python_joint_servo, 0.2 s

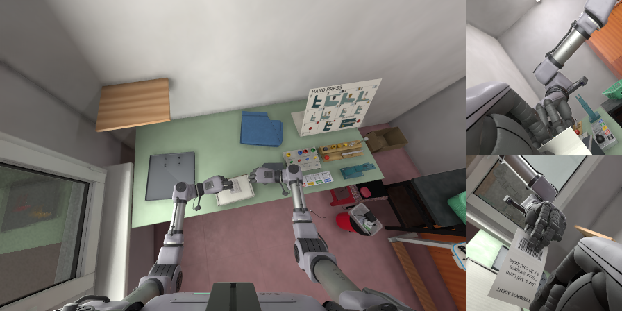R joints 5 6 78 76 -85 -95, 391 -97 149, 4 54 -84, 6 84 54, 0, tips 21 44 80, 20 48 125, 5 43 74, -11 40 66, -27 37 60. L joints -8 -1 91 83 -74 -95, 356 18 183, 18 -69 -70, -18 68 -71, 0, tips 15 -41 124, 21 -54 125, 5 -54 124, -12 -42 58, -28 -39 53. Torso joints 658. Base. Head 0 69. Camera 216 0 985, 36 0 -93, 0 -100 0
right.servo_j([0.079, 0.107, 1.368, 1.334, -1.481, -1.666])
right.gripper.move(0.000)
right.move_thumb(0.021, 0.044, 0.080)
right.move_index(0.020, 0.048, 0.125)
right.move_middle(0.005, 0.043, 0.074)
right.move_ring(-0.011, 0.040, 0.066)
right.move_little(-0.027, 0.037, 0.060)
left.servo_j([-0.143, -0.010, 1.591, 1.453, -1.298, -1.662])
left.gripper.move(0.000)
left.move_thumb(0.015, -0.041, 0.124)
left.move_index(0.021, -0.054, 0.125)
left.move_middle(0.005, -0.054, 0.124)
left.move_ring(-0.012, -0.042, 0.058)
left.move_little(-0.028, -0.039, 0.053)
torso.move(0.658)
base.move(0.000, 0.000, 0.000)
head.move(-0.002, 1.200)

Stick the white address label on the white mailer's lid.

right.servo_j([0.079, 0.094, 1.354, 1.323, -1.475, -1.680])
right.move_index(0.021, 0.048, 0.125)
right.move_middle(0.005, 0.043, 0.075)
left.servo_j([-0.131, -0.007, 1.546, 1.463, -1.295, -1.693])
left.move_thumb(0.015, -0.044, 0.123)
left.move_index(0.021, -0.052, 0.124)
left.move_middle(0.005, -0.052, 0.123)
left.move_little(-0.027, -0.039, 0.053)
